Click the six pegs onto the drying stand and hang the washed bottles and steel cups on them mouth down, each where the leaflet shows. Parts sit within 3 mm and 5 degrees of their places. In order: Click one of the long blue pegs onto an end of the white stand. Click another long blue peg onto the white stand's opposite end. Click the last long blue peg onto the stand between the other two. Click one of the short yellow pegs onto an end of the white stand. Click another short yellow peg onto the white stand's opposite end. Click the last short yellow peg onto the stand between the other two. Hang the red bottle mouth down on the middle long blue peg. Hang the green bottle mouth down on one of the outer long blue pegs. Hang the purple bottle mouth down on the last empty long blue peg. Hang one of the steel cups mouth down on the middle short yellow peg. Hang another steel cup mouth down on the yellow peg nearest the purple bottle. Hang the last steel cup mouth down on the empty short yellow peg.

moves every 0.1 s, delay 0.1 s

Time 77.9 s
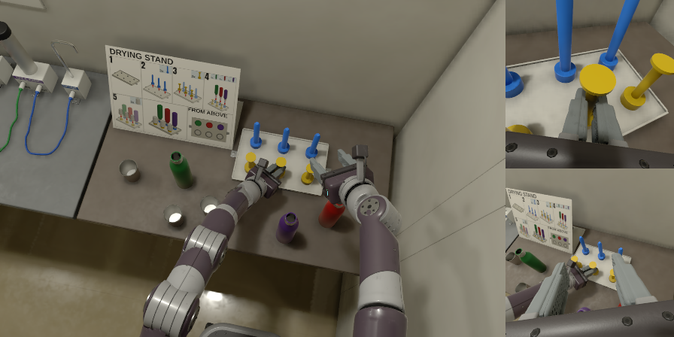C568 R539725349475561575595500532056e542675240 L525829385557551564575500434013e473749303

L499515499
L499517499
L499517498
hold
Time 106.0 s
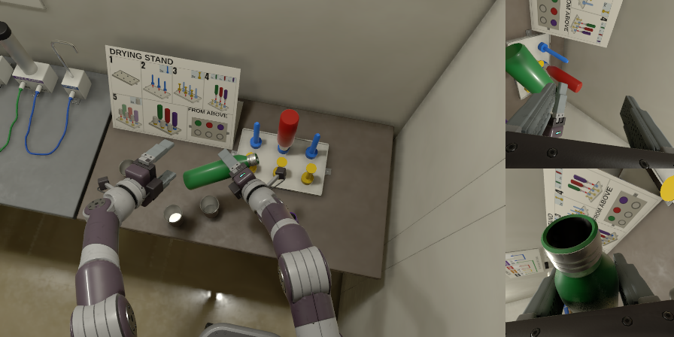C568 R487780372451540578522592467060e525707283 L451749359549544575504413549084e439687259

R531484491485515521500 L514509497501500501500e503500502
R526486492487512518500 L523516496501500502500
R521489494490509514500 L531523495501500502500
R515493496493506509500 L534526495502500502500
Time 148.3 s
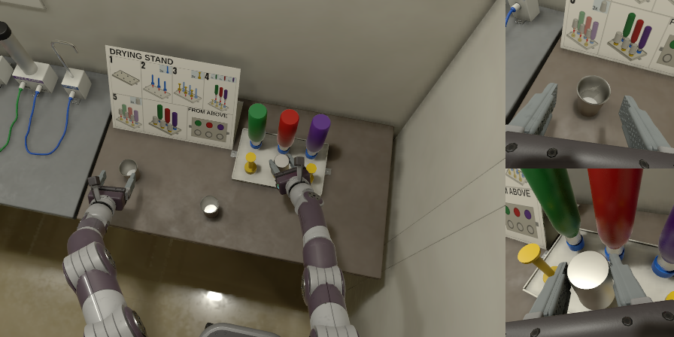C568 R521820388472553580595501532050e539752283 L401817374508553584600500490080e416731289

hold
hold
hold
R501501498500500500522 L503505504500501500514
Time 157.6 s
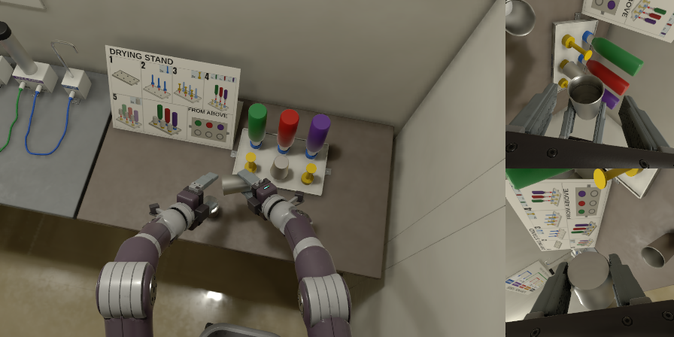C568 R499789362446551567527586457049e535713273 L472779347549557566506422563080e445688271

R537504515515487474500 L493490488
R536504516515487474500 L497495494
R536503516515487474500
R537503515515488474500
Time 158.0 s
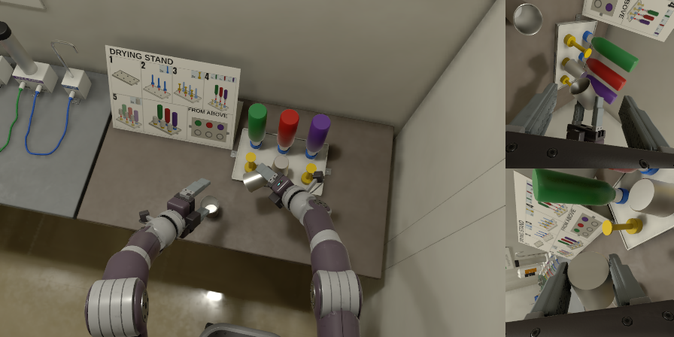C568 R514791369453555569565575484049e541716276 L470776344549557566506422563080e444686267

R537503514515488474500
R536503514515487474500
R536503515514487474500
R536503516514487475500
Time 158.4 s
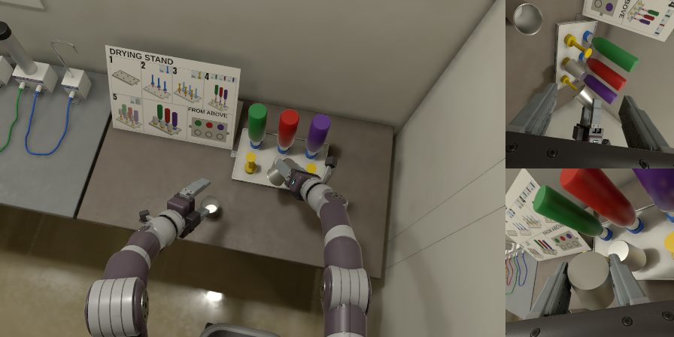C568 R527793375460556572586550509049e546721278 L470776344549557566506422563080e444686267

R534504515514488476500
R531505513514489477500
R524507509512490481500e509523501 Le500500502
R516509506509492485500
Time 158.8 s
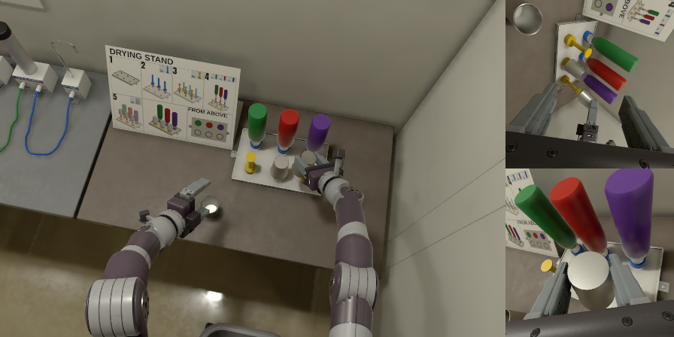C568 R541795382466554577594513532049e551729279 L470776344549557566506422563080e444686267

R508509502506495490500
R503504500
hold
R500499499
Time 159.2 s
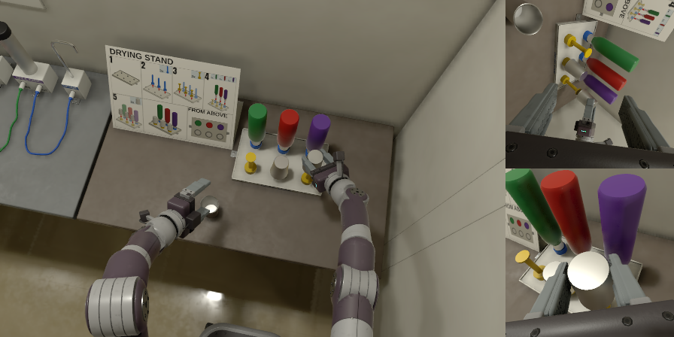C568 R544798383467553578592500539049e552733279 L470776344549557566506422563080e444686267

hold
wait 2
L499500499
hold
hold
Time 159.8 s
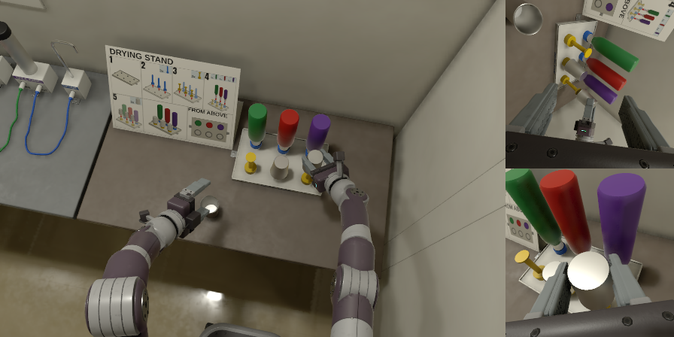C568 R544798383467553578592500538049e552733279 L470777344549557566506422563080e444686267

hold
R500511499
R500524499499500500500
R500533500
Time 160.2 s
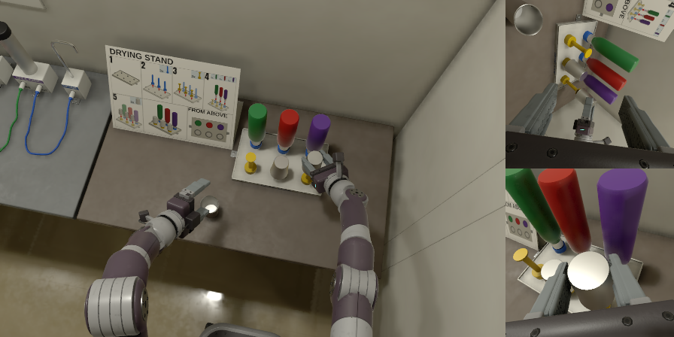C568 R544803383467554578592501539049e552736281 L470777344549557566506422563080e444686267

R500534500
R500531498
R500524498 L500499499
R500518498
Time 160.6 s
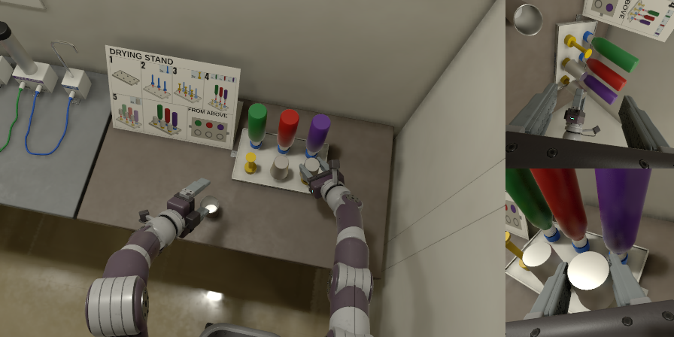C568 R544816384467554578592501538049e552747282 L470777345549557566506422563080e444686267

R500514498
R500507498
hold
hold
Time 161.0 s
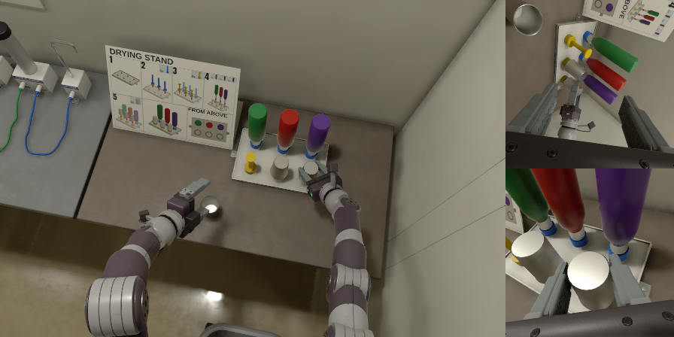C568 R544820383467554578592501538049e552750283 L470777345549557566506422563080e444686268

R500500499500500499523 L506491493501502500500
L512483487501504499500
L518475480501505497500
L521470477502506496500e504483477
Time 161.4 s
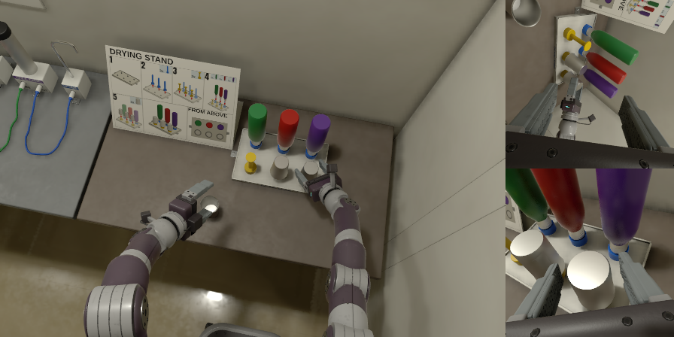C568 R544821383468554578592500538072e552750283 L476769339554555564507421561080e445683261

L521469477502507497500
R501497497 L519473480501507497500
R502492489 L515479484501506497500
R503483480 L512483487501504498500
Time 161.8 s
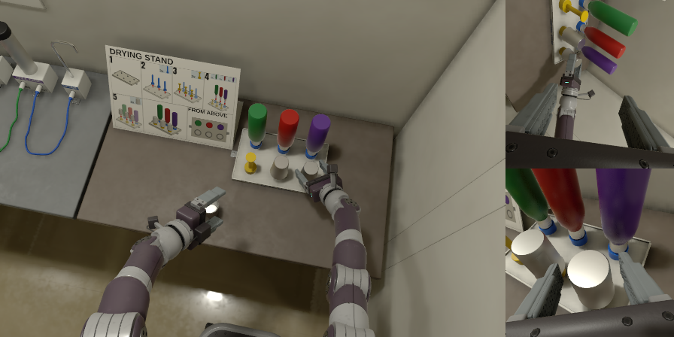C568 R545818381468554578592500538072e553748281 L483759332561551560509420559080e446677251

R496477470500499500500 L507490491
R485475463500498500500 L502496496500501499500
R469482466500494501500e487479474
R456492472500490501500
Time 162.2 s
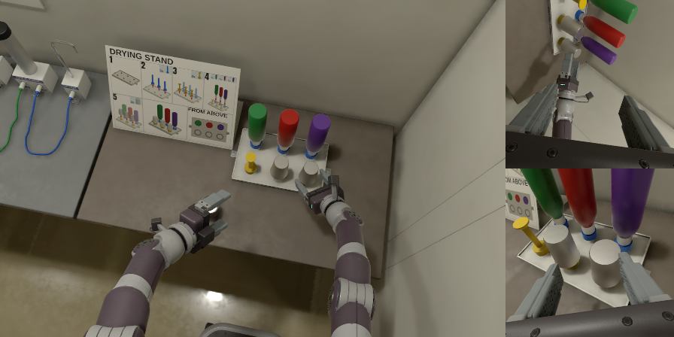C568 R539811368465554577591500541072e549737271 L484757330562551559509420559080e446677249

R449498476500487500500
R448500478500487500500
R447501479500487501500
R446502480500487501500
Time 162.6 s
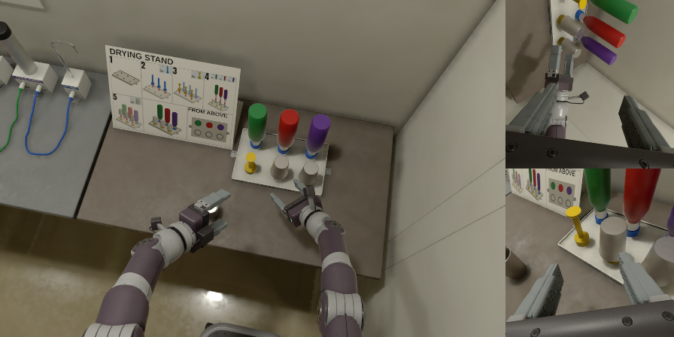C568 R518811359453554570583500556072e543735267 L484757330563551559509420559080e446677249

R446502481500487500500
R447503482500487500500
R447501482500487501500
R447501483500488501500
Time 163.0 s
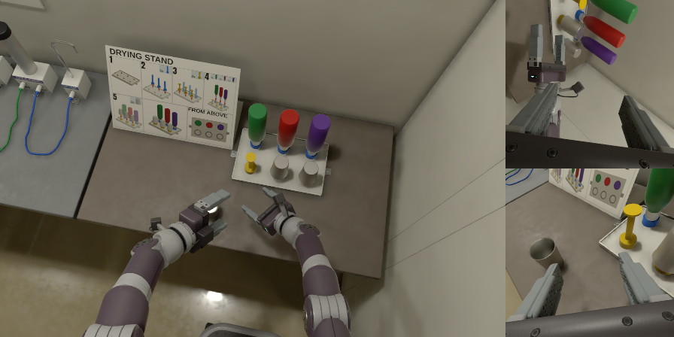C568 R493812351440553559570500572072e535735266 L484757330562551559509420559080e446677249

R451503486500489501500
R457507491500490501500
R467510497500491500500
R478511501500493500500
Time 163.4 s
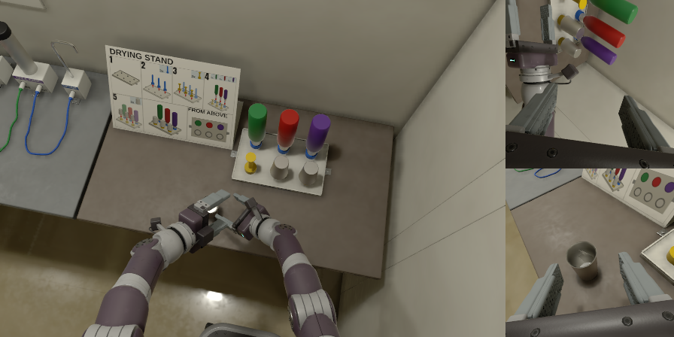C568 R478815348433553551561500580072e529739269 L484757330562551559509420559080e446677249

R489507502
hold
hold
hold
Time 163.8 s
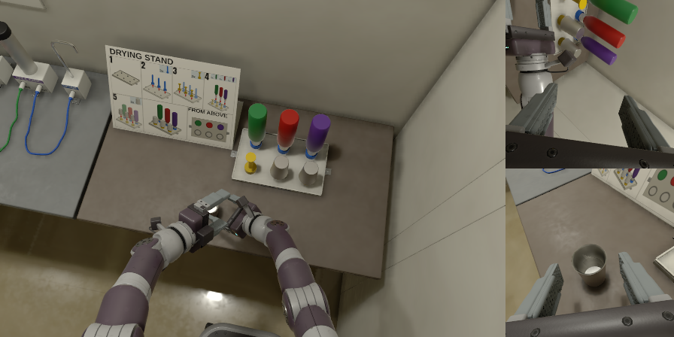C568 R475817349431553549558500581072e527741271 L484757330563551559509420559080e446677249

hold
hold
hold
hold
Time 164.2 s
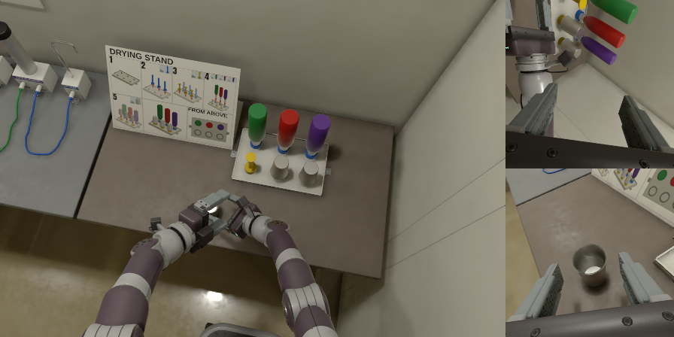C568 R475817349431553549558500581072e527741271 L484757330563551559509420559080e446677249

R501499499
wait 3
R494507503501500500522
R488515507
R483521510
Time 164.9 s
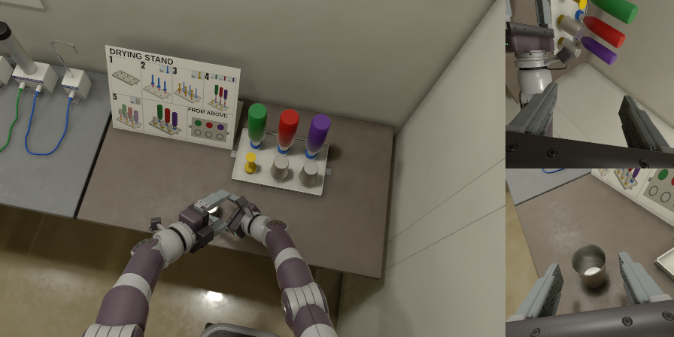C568 R473821351431553549558500581072e526744273 L484757330562551559509420559080e446677249

R482523511500500500500
R484520509
R488515507
R494508503
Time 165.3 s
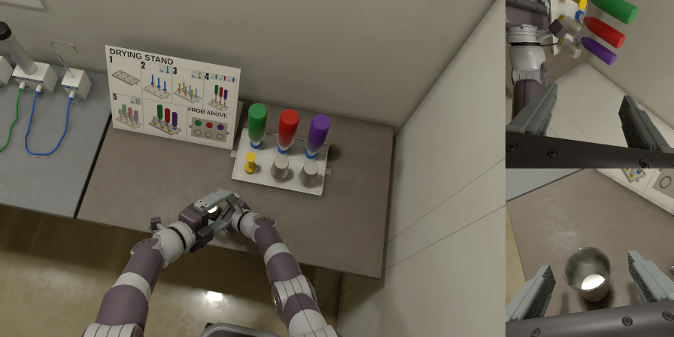C568 R466829355431553549558500582094e522754277 L484757330562551559509420559080e446677249

hold
hold
hold
hold
R500499499500500500460
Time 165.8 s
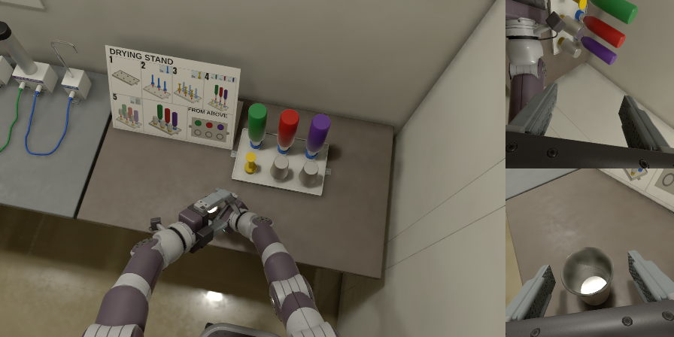C568 R465830356431553549558500581094e522755277 L484757330563551559509420559080e446677249

R500499499500500500460
R500499499500500500460
R501499499500500500460
R501499499500500500490
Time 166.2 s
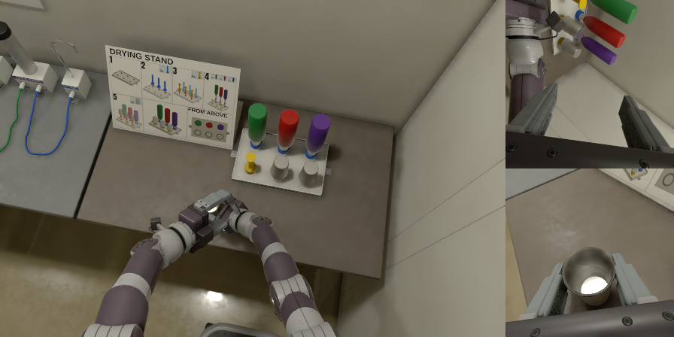C568 R465830356431553549558500581057e522755277 L484757330563551559509420559080e446677249

R500499499500500500490
R501492499500500500490
R503480498500500501500
R505471498496505505500
R508470497490512512500
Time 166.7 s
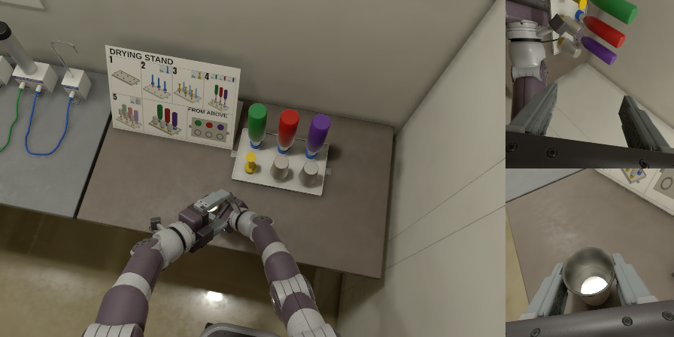C568 R466823355431552550560503580056e523749276 L484757330563551559509420559080e446677249

R512471496486516517500
R516474495485518519500
R519476494485518519500
R521478494485518519500
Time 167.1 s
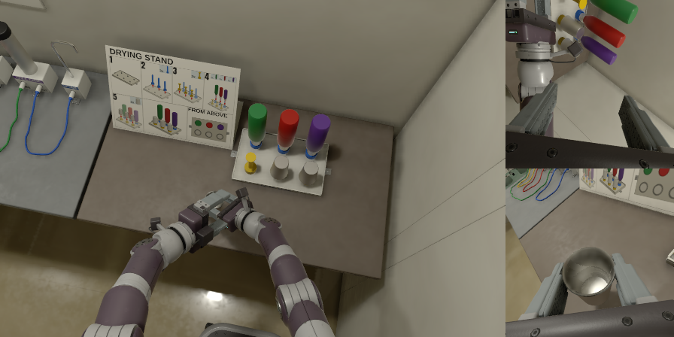C568 R472814354432547556572531562056e526740272 L484757330563551559509420559080e446677249

R521478494484518519500e508477491 Le500501500
R521478493484518519500e507476492 Le500502500
R521479493484518519500e507475493 Le500502499
R521480493485518518500e506475493 Le500502499
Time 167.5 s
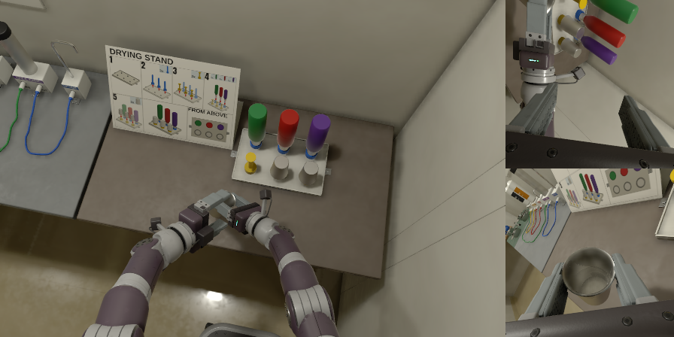C568 R482804351436542564570566528056e529730268 L484757330563551559509420559080e446677249

R522479494485518518500
R522479493484519519500
R522479493484519519500
R522480493484518519500
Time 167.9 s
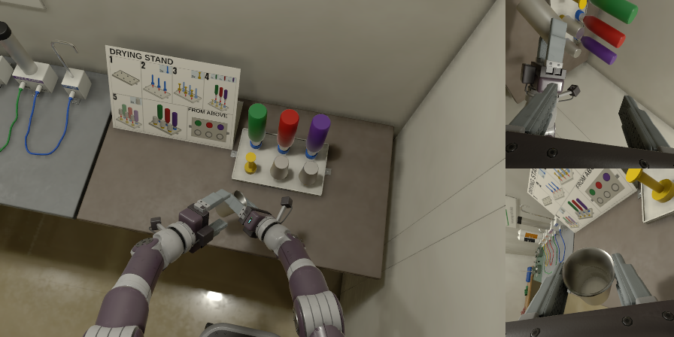C568 R490797349442541571556583497056e532720263 L484757330563551559510420559080e446677249

R522480493485518519500 L503503500500501501500
R522480493485518519500 L507511503500502502500
R522480494484518518500 L511519507499503502500
R522480494484518518500 L513524509498504503500
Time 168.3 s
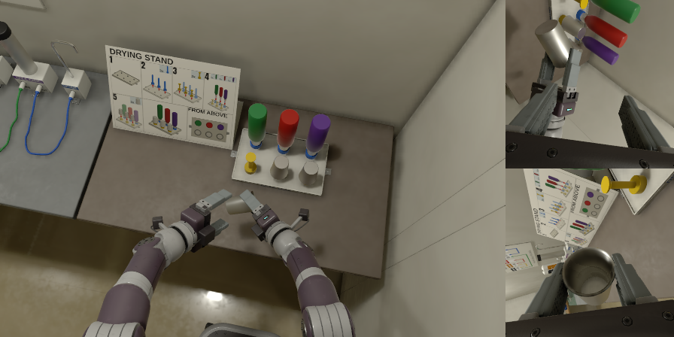C568 R499789346450543576527590467056e535711257 L486761331563552558512420559080e447679254

R521481494485518518500 L512523508498504503500
R519483493486517517500 L510519506499503503500
R516485494488514514500 L506512503
R513488495491511511500 L503504500
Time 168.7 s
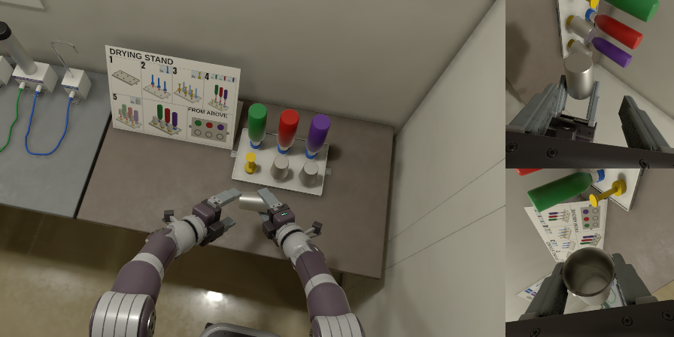C568 R508781343459548577491582444056e536702252 L491770335563556553518422560080e449682263

R508492496494507507500e502483505 Le501496510
L500499499
R501499500
hold
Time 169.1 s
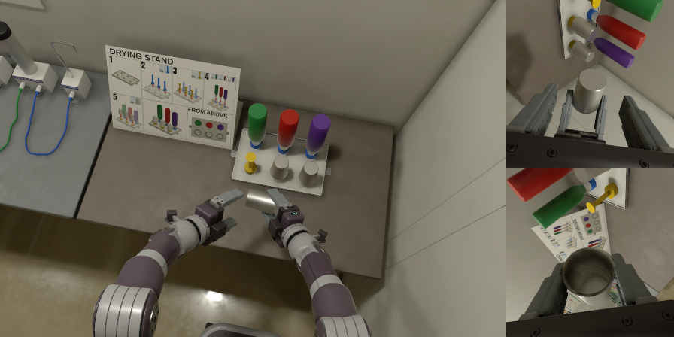C568 R511780342461550577482578440056e537698254 L491771335563556553518422560080e449682264

hold
hold
R499499498500500501500
R499499498
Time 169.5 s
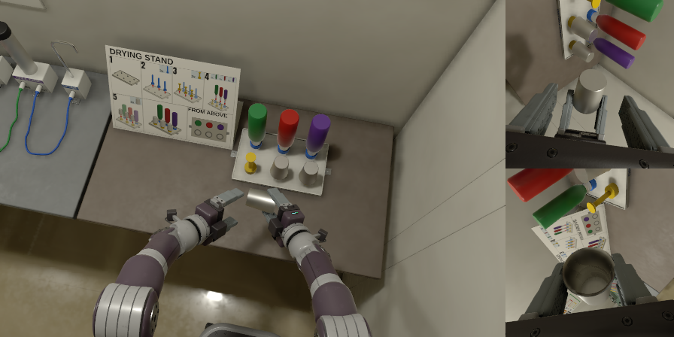C568 R511779342460550577482578440056e537698254 L491771335563556554518422560080e449682264

hold
hold
L507505504500501500500e503508505
L515510510501502500500
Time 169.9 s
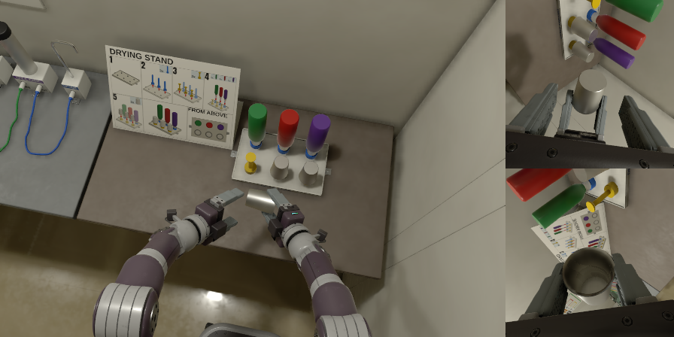C568 R510779342460550577482578440056e537698253 L492771336564556553518422560080e449683265

L521514515501502500500
L523514517501502500500
L520514514
L515510510
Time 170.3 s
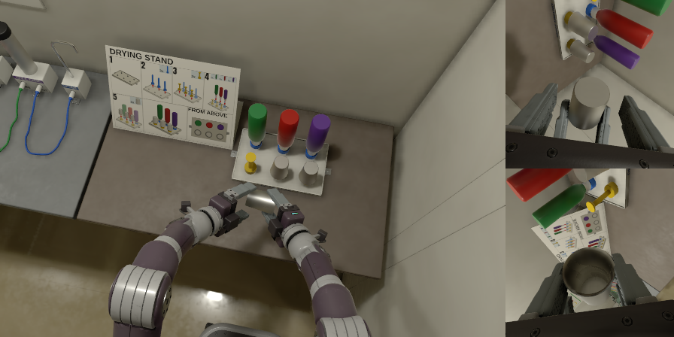C568 R510780342460550577482578440056e537698253 L501778344565556552520422559080e454689274

L508505504
hold
L500499499
hold
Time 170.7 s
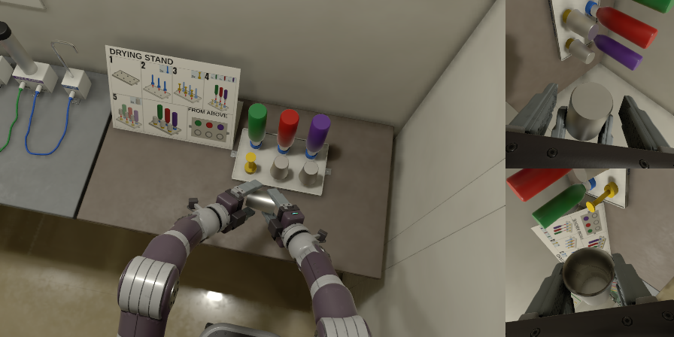C568 R510779342460550577482578440056e537698253 L503779344565555552520421558080e455690276

L500499499500500500460
L500499499500500500460
L500499499500500500460
L500499499500500500490
